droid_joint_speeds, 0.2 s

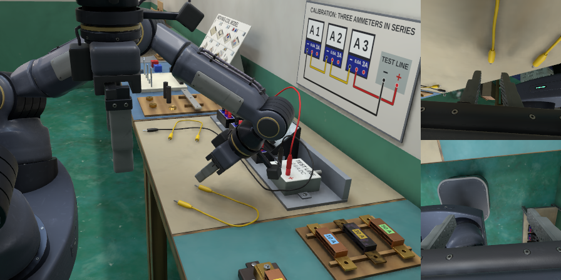R joints 6 -20 10 109 -17 91 3, 259 -283 282, 0 0 -100, 0 -100 0, 110. L joints -33 72 -9 55 -20 105 -13, 462 21 49, -43 51 -74, -76 -65 0, 29. Torso joints 445. Base. Camera 234 -734 479, 27 87 -40, 96 -28 3

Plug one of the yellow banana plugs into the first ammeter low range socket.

[0.00, 0.00, 0.00, 0.00, 0.00, 0.00, 0.00, 0.00, 0.05, 0.13, 0.00, -0.04, 0.02, -0.09, 0.04, 0.81, 0.000, 0.000, 0.000, 0.00]
